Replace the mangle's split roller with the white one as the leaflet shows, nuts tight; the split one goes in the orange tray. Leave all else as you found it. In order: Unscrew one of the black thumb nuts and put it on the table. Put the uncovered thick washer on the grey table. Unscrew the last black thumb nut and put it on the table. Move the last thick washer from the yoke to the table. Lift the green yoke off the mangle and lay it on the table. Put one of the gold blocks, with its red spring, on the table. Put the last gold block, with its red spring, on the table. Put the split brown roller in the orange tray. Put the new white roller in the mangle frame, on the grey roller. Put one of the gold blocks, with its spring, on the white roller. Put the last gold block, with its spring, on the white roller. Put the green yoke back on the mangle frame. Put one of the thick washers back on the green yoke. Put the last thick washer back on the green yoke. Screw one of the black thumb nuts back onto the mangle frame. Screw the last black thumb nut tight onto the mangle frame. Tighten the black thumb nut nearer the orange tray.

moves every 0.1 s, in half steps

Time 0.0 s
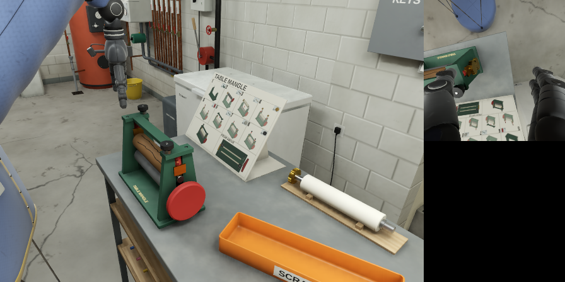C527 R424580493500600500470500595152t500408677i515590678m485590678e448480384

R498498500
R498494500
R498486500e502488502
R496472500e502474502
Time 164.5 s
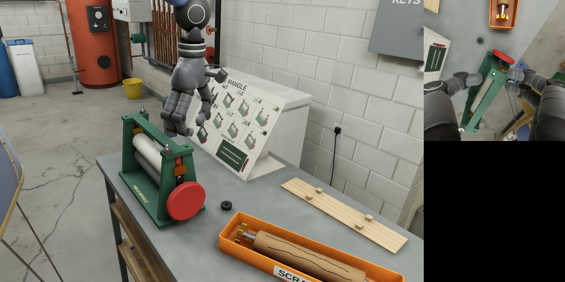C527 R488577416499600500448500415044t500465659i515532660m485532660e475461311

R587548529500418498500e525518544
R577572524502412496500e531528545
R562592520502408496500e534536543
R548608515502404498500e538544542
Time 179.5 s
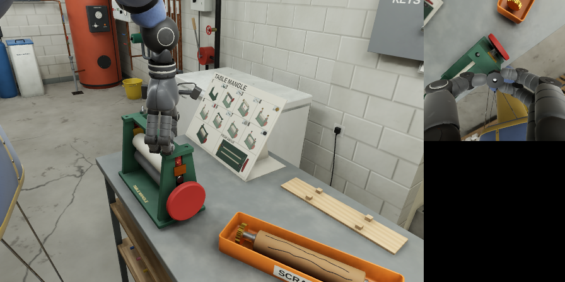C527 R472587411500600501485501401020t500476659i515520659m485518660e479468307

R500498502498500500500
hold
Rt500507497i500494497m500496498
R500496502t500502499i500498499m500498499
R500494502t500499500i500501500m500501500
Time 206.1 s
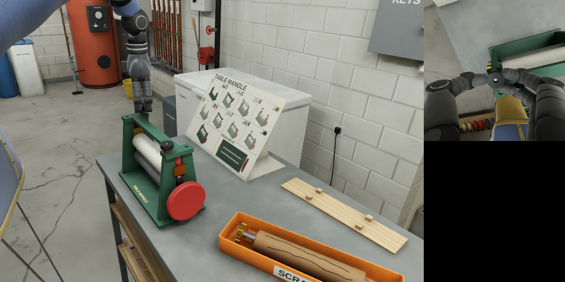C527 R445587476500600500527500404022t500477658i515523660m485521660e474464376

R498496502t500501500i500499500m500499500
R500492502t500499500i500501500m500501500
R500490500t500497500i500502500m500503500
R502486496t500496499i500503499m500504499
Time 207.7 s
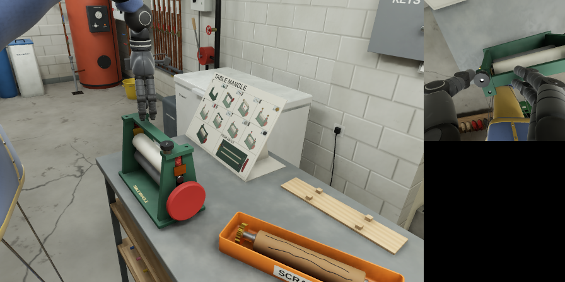C527 R450584470500600500527500404079t500448676i515550678m485550678e476463369

R544498457e511498453
R522498443
R488496441500500498500t500503500
R459498452
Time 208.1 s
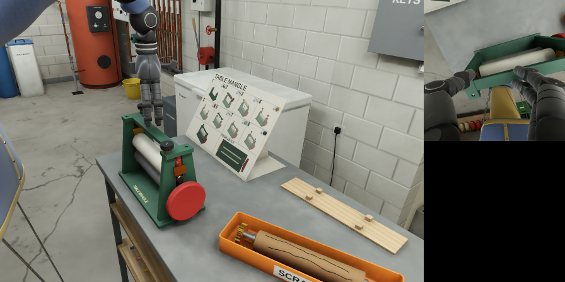C527 R454584459500600501526501403077t500450676i515550678m485550678e478462358

R440498480t500502500
R435498509
R450498539
R472500557t500496501
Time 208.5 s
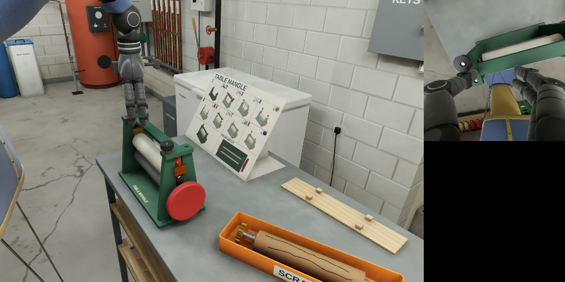C527 R443584461500600500527500404072t500455676i515550678m485550678e476461361

R504500562t500494501e491504551
R533500553t500492501e495504533
R557498526t500495500
R562500496
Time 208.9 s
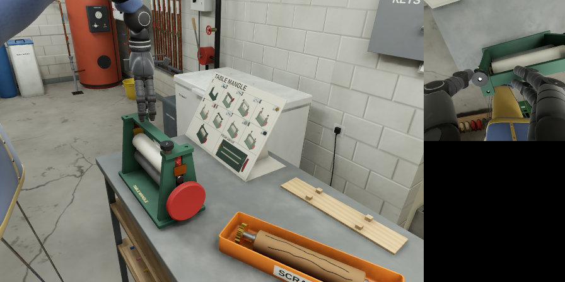C527 R450584469500600500527500404082t500445677i515550678m485550678e475462368

R545498465t500502500
R519496446t500504500
R486496443
R459496454t500506500
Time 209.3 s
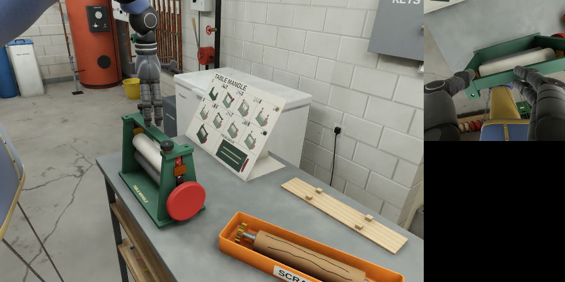C527 R454584458500600501525501403078t500449677i515550678m485550678e478462358

R440498482e494492499
R435498511e489492527
R450500539t500498499e487498550
R474500557
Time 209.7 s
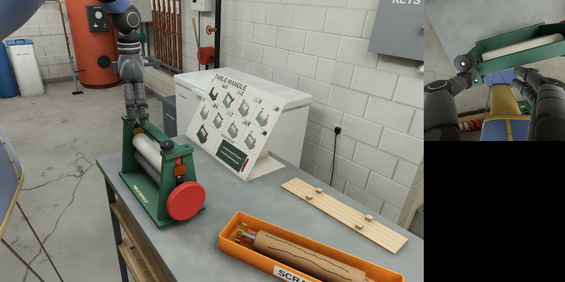C527 R443584459501600500526500404073t500454676i515550678m485550678e476461361

R506500562t500494500
R533500553t500493500
R557500528t500495500
R562500496
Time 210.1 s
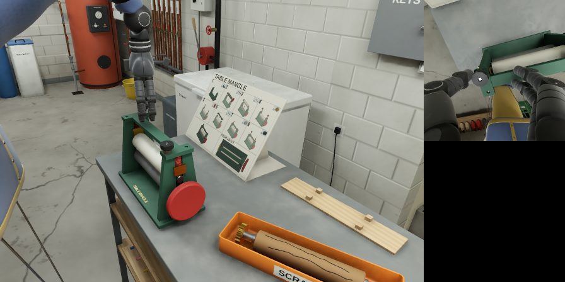C527 R450584469500600500527500404083t500444676i515550678m485550678e475462368

R545496465
R521496446t500503501e509496447
R488498443t500505501
R459498454t500506501
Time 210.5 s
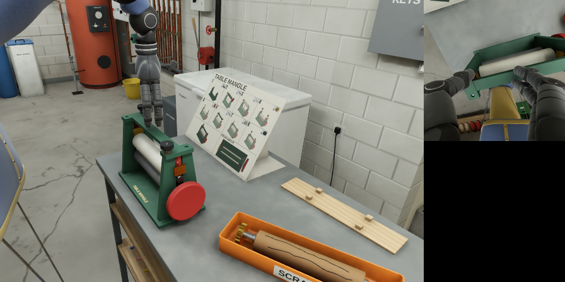C527 R454584458500600501525501403078t500449677i515550678m485550678e477462358

R440498480t500504500
R437498510
R450500541t500499500
R472500557t500496500
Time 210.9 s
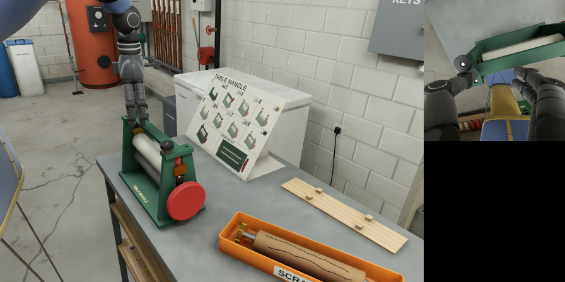C527 R444584460500600500526500404072t500455676i515550678m485550678e476461361

R504500562t500493500e491504549
R533500553t500492500e495504533
R557500526t500495500
R562500496t500499500
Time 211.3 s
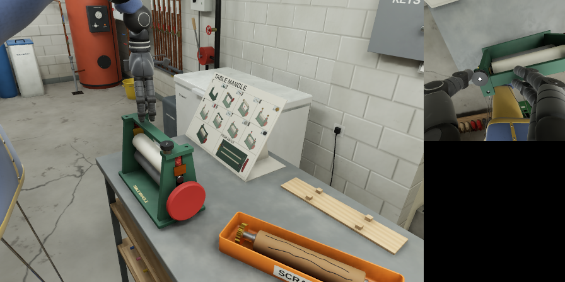C527 R450585469500600500527500404083t500444677i515550678m485550678e475462368

R547498465t500502500
R523496445t500504500
R488496443t500504500
R459496452t500506500
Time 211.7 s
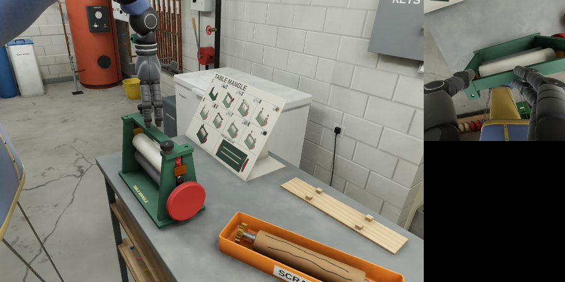C527 R455585460500600500526500403080t500447677i515550678m485550678e478462358

R440498480t500504500e492492499
R437500510
R450500541t500499500
R472500559
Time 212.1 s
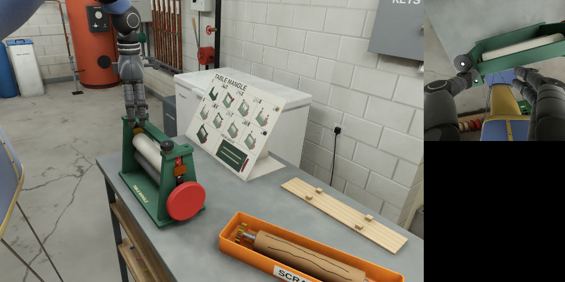C527 R443584461501600500527500404073t500454676i515550678m485550678e476461362

R505500568t500494501
R527500564t500494501
R528498539t500496500
hold
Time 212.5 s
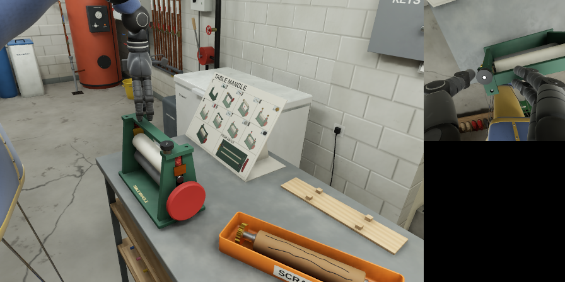C527 R447585471500600500527500404079t500448677i515550678m485550678e475462371

R498496502t500501500
hold
R500498502
R525500491
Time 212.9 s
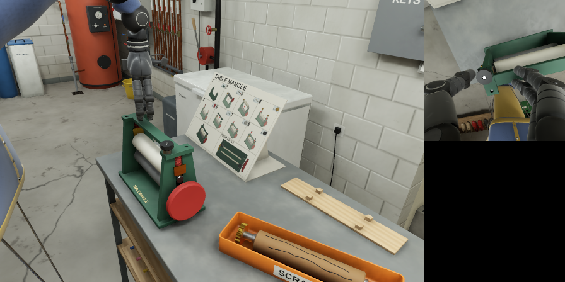C527 R447584471500600500527500404078t500449677i515550678m485550678e475462371

R550500477e511502465
R546498457
R520498442
R486498441t500502499
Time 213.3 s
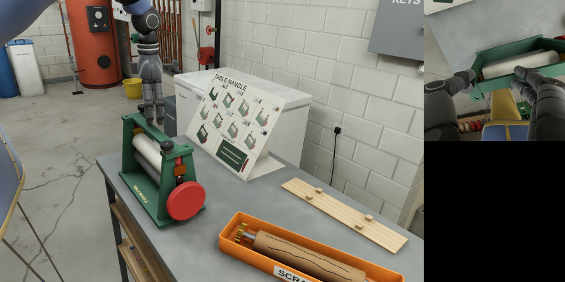C527 R455585461500600500526500403080t500447677i515550678m485550678e477462361

R459498452t500503499
R440496480
R435498511t500499500e489492527
R452500541
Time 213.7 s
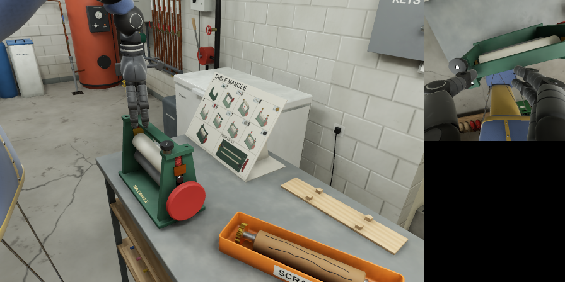C527 R444584458500600501526500404074t500453676i515550678m485550678e476461359

R474500559t500496501
R505502566t500494501
R527500564t500493501
R528500541t500495500
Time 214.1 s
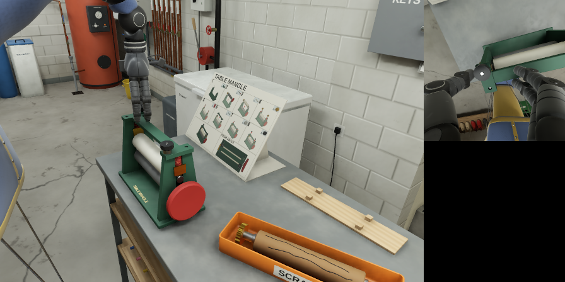C527 R445585469500600500527500404079t500448677i515550678m485550678e474462370

Rt500498500
Rt500501500
Rt500502500
hold
